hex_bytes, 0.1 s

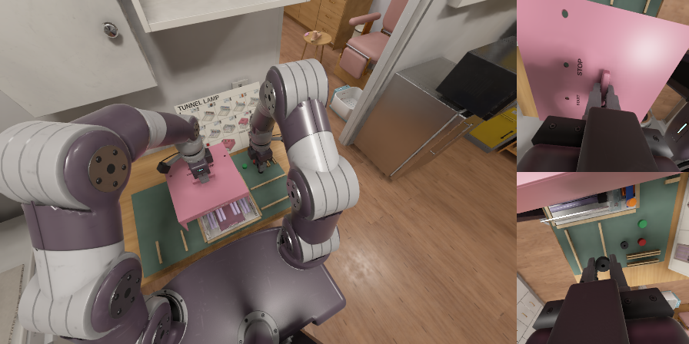R 8 640 445, -1 100 -1, -44 0 90, 25. L -184 559 339, -1 100 -1, 45 0 -89, 12. Base. Camera 830, 0 84 54, 100 0 0

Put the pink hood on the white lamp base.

7FC800801800800800FD788D847819800800800FF1800800800
